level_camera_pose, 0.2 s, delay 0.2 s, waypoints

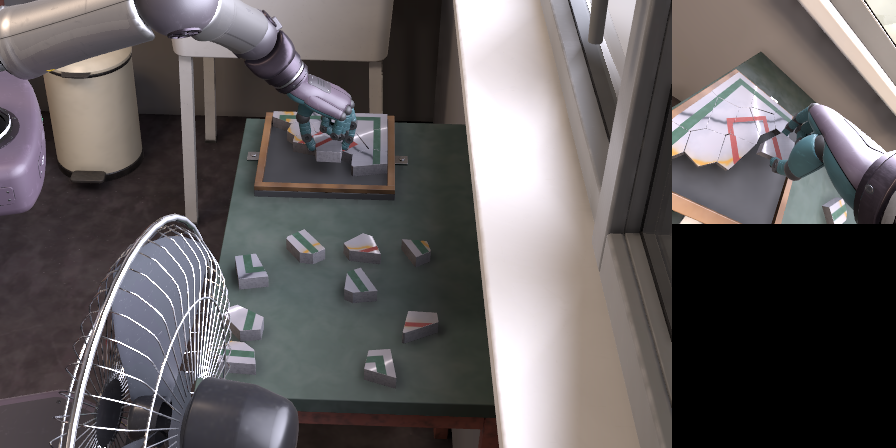R -2 990 1527, 2 100 0, 100 -2 3, 25, tips 15 19 124, 15 72 125, 7 45 62, -10 42 56, -22 42 51. Base. Camera 1052, 1 60 80, 100 -1 0
R499748632502600500600498503025t500500500i500500500m500500500r500500500l500500500 B500500500

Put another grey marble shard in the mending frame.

R499749632502600500600498503009t500518496i503484496m500499501l501499501
